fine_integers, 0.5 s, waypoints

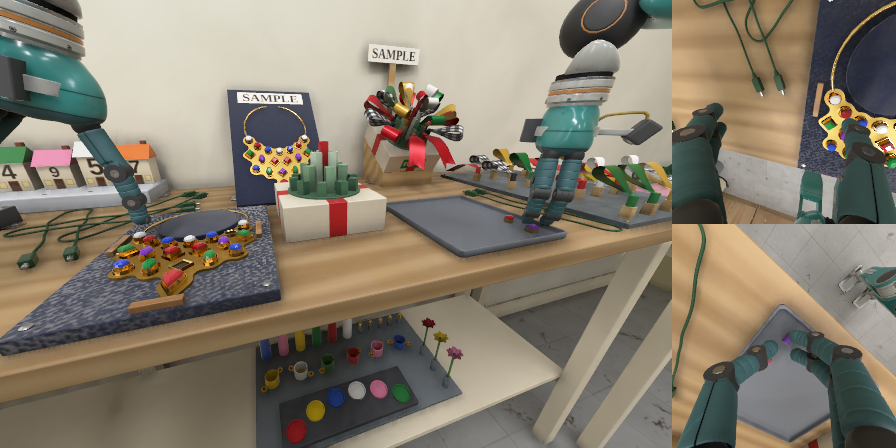R 440 -419 885, 0 0 -100, -70 72 0, 12, tips 0 -15 145, 12 14 147, -12 14 146. L 515 197 932, 0 26 -97, 2 -97 -26, 126, tips 0 75 146, 12 -74 147, -12 -74 147. Base. Head -16 23. Camera 193 -26 1009, 89 -26 -38, -28 -96 0
43992,-41907,88527,-11816,29093,-37,1212,0,-1514,14517,1151,1386,14655,-1152,1431,14631,51452,19735,93219,-28800,-339,-58,12610,0,7500,14599,1151,-7407,14654,-1151,-7407,14654,0,0,0,-2808,3932

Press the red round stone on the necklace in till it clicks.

44483,-42059,88223,-11688,29145,-39,2191,0,-2014,14517,1151,1886,14655,-1152,1931,14631,51442,19742,93237,-28800,-338,-58,12610,0,7512,14532,1151,-7409,14653,-1151,-7409,14653,9,-5,-3,-2806,3932
